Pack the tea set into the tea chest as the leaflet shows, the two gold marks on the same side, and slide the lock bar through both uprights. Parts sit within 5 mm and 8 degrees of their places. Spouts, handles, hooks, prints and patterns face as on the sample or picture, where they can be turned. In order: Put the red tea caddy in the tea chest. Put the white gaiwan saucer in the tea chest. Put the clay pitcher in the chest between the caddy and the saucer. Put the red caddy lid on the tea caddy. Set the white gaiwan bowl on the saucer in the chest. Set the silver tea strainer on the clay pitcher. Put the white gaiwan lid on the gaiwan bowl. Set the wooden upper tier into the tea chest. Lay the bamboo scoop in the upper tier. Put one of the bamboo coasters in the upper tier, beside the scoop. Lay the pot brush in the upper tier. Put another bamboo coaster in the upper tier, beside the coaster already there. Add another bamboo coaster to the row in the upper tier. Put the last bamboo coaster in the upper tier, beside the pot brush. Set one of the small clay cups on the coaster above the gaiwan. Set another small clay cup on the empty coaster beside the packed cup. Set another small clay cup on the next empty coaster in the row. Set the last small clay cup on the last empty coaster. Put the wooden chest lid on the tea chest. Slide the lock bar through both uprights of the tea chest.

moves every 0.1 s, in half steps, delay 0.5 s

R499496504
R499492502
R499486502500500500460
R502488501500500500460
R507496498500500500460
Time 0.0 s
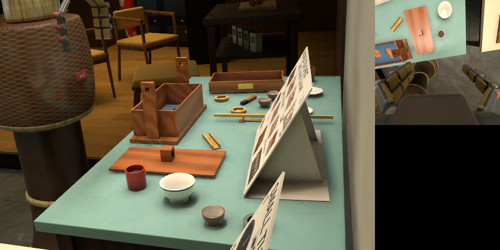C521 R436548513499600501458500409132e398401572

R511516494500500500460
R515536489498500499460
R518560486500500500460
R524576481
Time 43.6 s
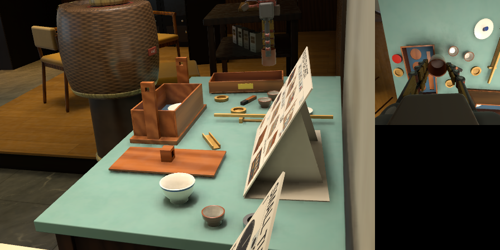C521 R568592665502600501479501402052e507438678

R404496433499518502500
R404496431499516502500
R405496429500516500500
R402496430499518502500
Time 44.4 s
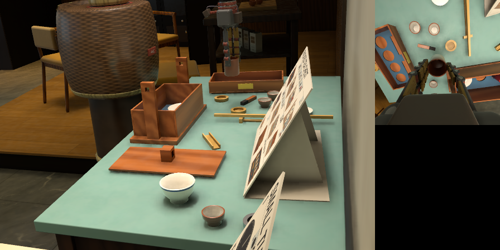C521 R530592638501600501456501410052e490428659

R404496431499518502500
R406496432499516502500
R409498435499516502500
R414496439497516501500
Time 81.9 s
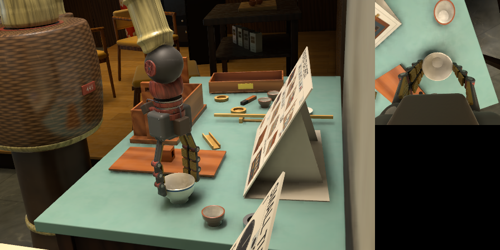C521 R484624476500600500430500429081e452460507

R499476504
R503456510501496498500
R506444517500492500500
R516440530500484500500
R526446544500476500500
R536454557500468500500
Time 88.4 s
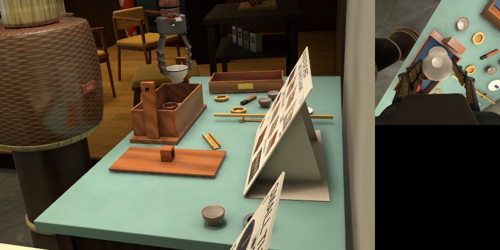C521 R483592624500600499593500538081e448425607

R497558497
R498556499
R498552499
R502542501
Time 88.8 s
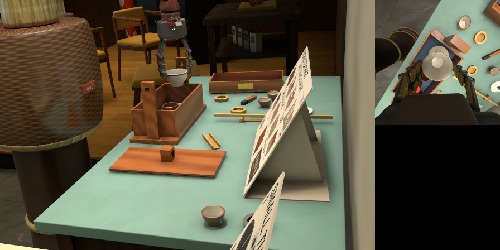C521 R483596623500600500593500538081e450427607

R506534502
R506524502
R502520501
R500514500
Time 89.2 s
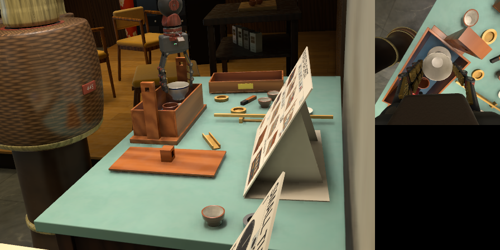C521 R483609622499600501593501538081e456437609

R498512499
hold
hold
hold
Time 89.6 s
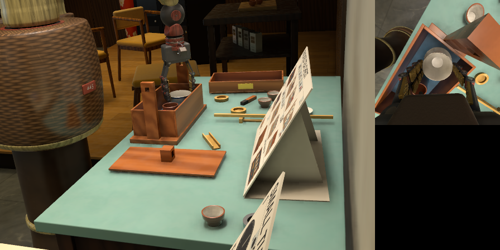C521 R484616623499600501593501538081e460445611

R498498499
R498500499500500500512
hold
hold
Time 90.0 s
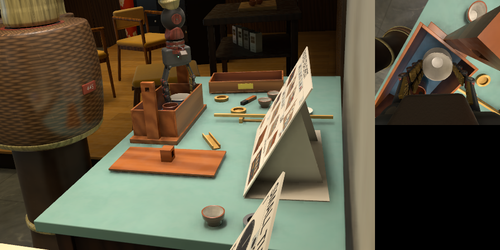C521 R484619623499600501593500538081e461447611

hold
hold
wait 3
R496494499
R496486499
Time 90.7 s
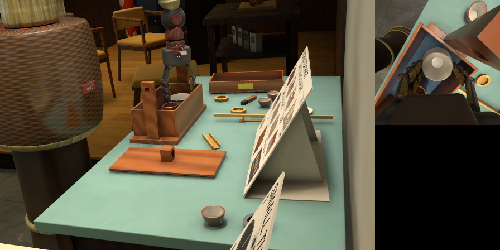C521 R485619623499600501593501538085e461448611

R496476499
R493462497
R491450496
R491436496
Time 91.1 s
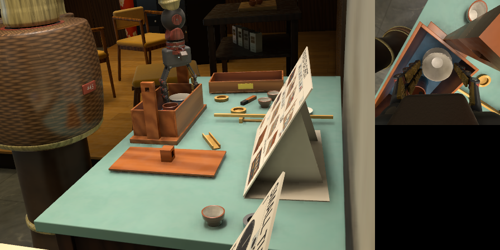C521 R485619623499600501593500538093e461448611

R491430495500500500484
R498438484500504500500
R504452467500510500500
R511470444499518502500
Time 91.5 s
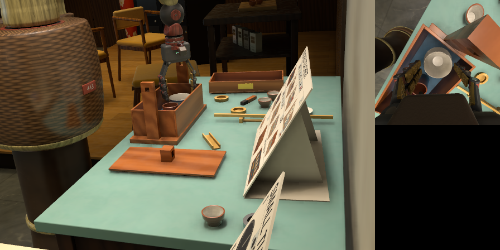C521 R484614623499600501593500538093e460444611

R516482425499526502500
R521490405498532499500
R524494393498534499500
R524496387498536499500
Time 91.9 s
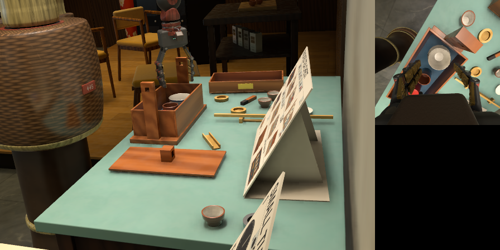C521 R483601621500600501593500536093e454433607

R525496385498538499500
R526496383498540499500
R527496384498540499500
R527496384498538499500
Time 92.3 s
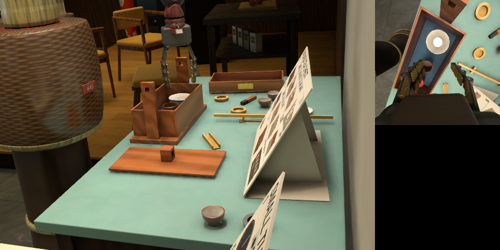C521 R487598605500600501598500518077e455429597

R526494383498538499500
R528494382498538499500
R527494384498538499500
R526496383498538499500
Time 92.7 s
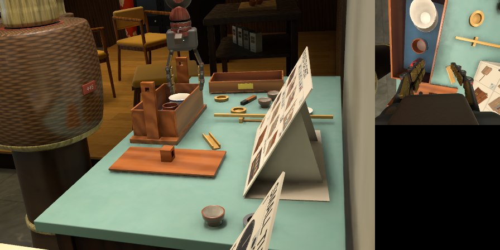C521 R493598582500600501600501491077e459429581

R527496384498540499500
R527496384498540499500
R526496383497538501500
R527494384496538499500
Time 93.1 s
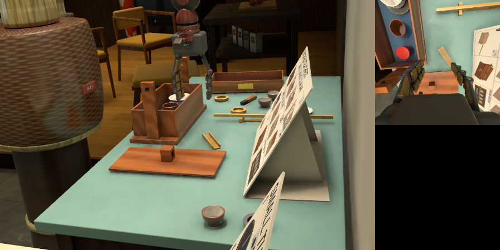C521 R498598558500600502594501465077e460430565

R527494384496538499500
R527494386498538499500
R527496384498538499500
R527496384498540499500
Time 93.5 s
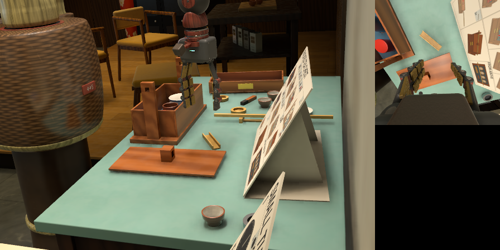C521 R504598535500600502580501441077e461433550

R525496385498540499500
R527494386498538499500
R525494385498538499500
R527494386498538499500
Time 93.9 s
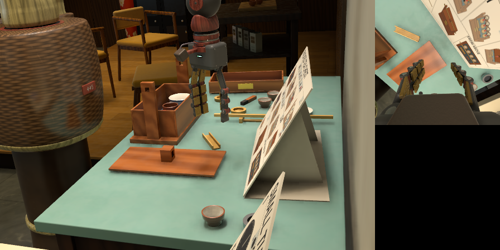C521 R510597512500600501562501421077e460437537

R526494388498538499500
R526496388498538499500
R525498390498538499500
R524508398498538499500
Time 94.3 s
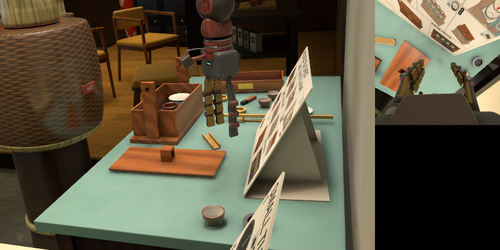C521 R515597488500600501538501408077e461443525

R521518407498540499500
R517534423498540499500
R515546437498538499500
R511558455498536499500
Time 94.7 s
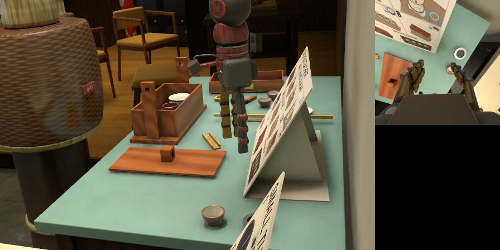C521 R521597465500600501511501401077e461453514

R507560471498532499500
R503556486498526499500
R501546496498520499500
R499532502498512499500
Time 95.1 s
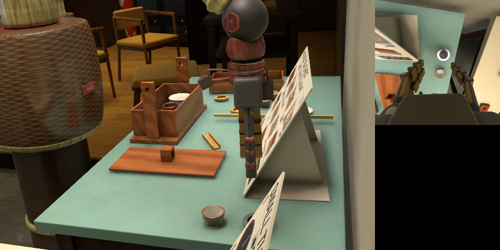C521 R525602446500600501483501401077e462467504

R499518504499506497500
R499506504499502497500
R496500505498502499500
R499496504
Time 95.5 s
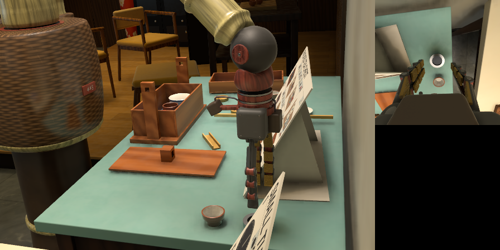C521 R527615440499600501463501407077e463484500

hold
hold
hold
R498496506
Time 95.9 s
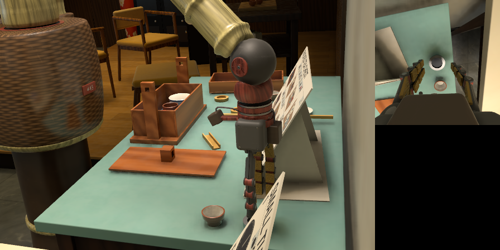C521 R527619440500600500458500409077e463489500

R499494508
hold
R499494504
hold
hold
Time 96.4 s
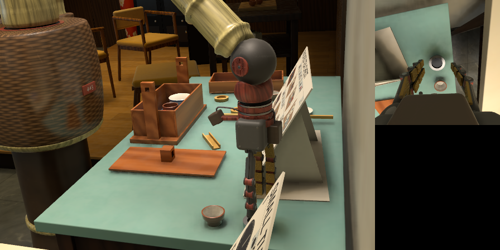C521 R527619440500600500458500409077e463489500

hold
hold
hold
R496502505
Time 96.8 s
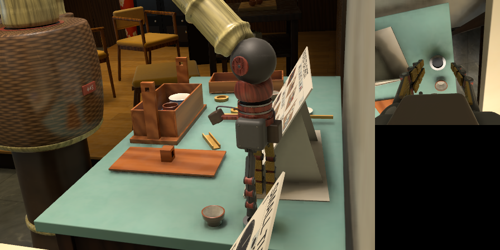C521 R527619440500600500458500409077e463488500

R496512505
R492526505
R492536505
R493538506
R497532503
R499522504
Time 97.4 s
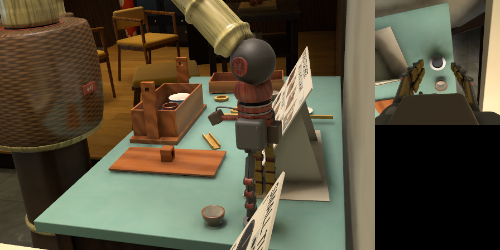C521 R527619440500600500458500409077e463489500

R497514503
R499504504
hold
hold
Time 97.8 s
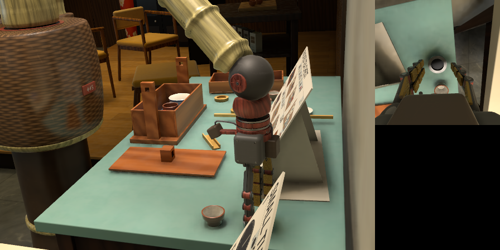C521 R526627441500600500458500409077e463495500

R497496503500500500473
hold
hold
hold
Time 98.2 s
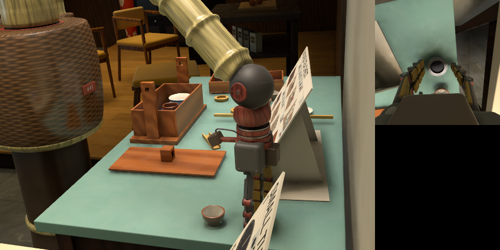C521 R526630441500600500458500409077e463499500

hold
hold
hold
hold
hold
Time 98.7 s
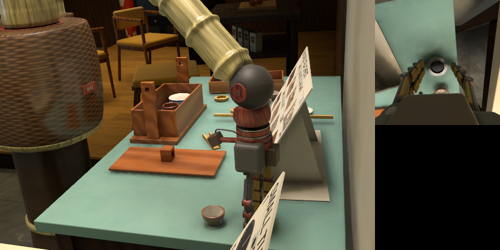C521 R526630441500600500458500409075e463499500

R499496504500500500492
hold
hold
hold
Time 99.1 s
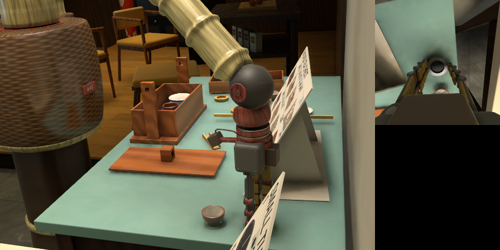C521 R526630441500600500458500409056e463499500

hold
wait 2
R499486504
R498476506
R498456506
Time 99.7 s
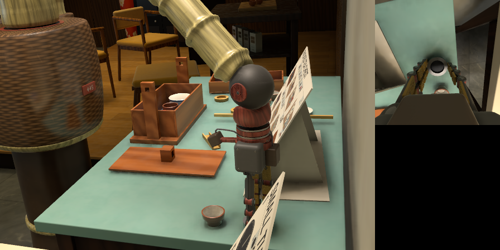C521 R526630441500600500458500409056e463499500

R495440509
R496428511500498500500
R493426519500496500500
R489432528
R487434534500496500500
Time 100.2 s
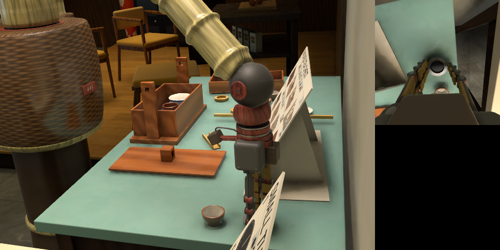C521 R526629441500600500458500409056e463497500

R487440540502494501500
R485442546502492501500
R480448557502492501500
R476454568499490502500
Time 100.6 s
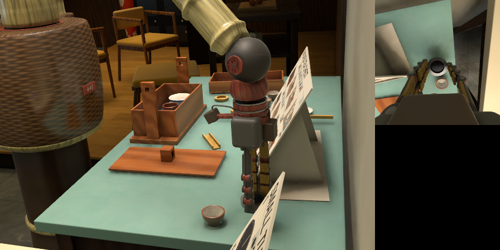C521 R525617443500600500459500409056e463483501

R472458584499488502500
R469462597502484501500
R465472607502484501500
R464480610502484501500
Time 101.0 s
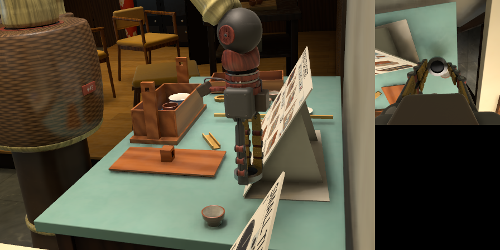C521 R523605450501600500463500407056e462467505

R464490610501482503500
R464496610502482501500
R463500612502482501500
R464500610502484501500
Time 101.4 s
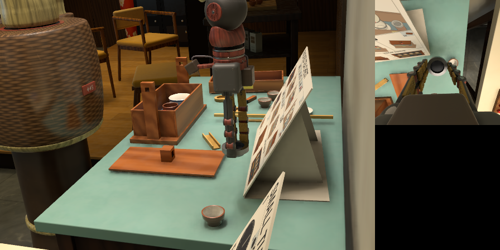C521 R518597466501600499471500404056e459451513

R464500610502484501500
R462502610502484501500
R462502610500482500500
R462500610500482500500
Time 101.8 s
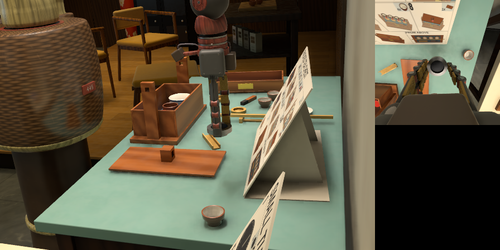C521 R511595488501600499483500401056e458441524

R462500610502482501500
R463502608502482501500
R463502608502484501500
R463502608502484501500
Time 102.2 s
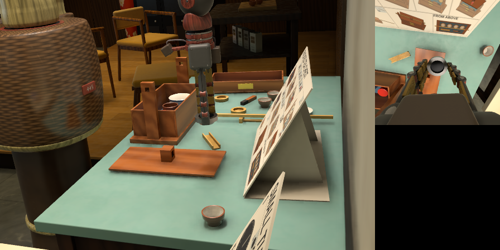C521 R504595511501600500494500400056e457434536

R463500608502482501500
R462502610502482501500
R462502610503482499500
R464500610503484499500
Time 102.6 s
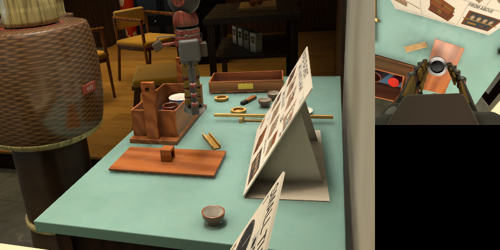C521 R497596533501600499507499400056e457430548

R463500608502484501500
R463500608502482501500
R464502604502484501500
R466502599502484501500
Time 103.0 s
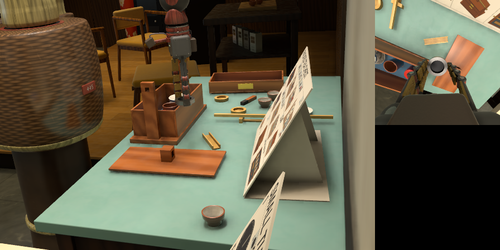C521 R489597556500600499519499402056e457428562

R473500582502488501500
R477498564502490501500
R485498544502494501500
R490498526503496499500
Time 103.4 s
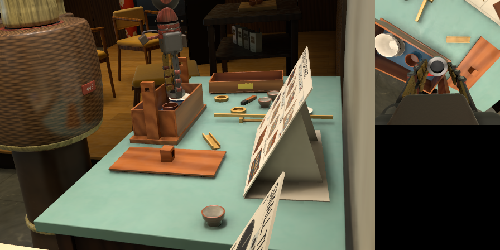C521 R483598578501600499531499405056e455427578

R496498511
hold
hold
R498496499
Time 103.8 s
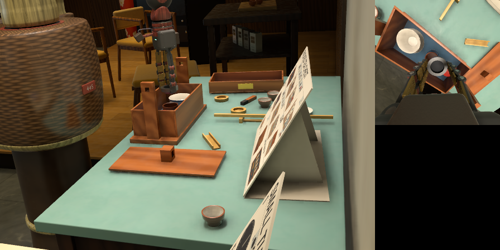C521 R477598595500600499540499408056e453427590

hold
hold
R497498497
hold
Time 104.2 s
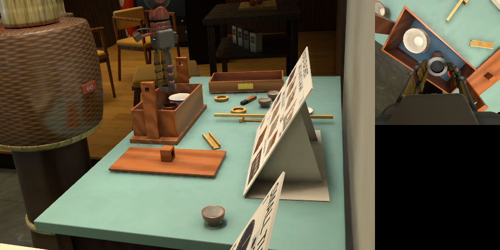C521 R476599599501600500541500409056e452427593

hold
hold
hold
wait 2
R498502499499500502500
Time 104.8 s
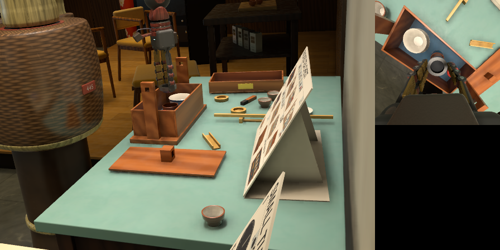C521 R476599598501600500541500409056e452427593

R498512499
R500528500499500502500
R498540499
R498542499
R496538499
R496528499
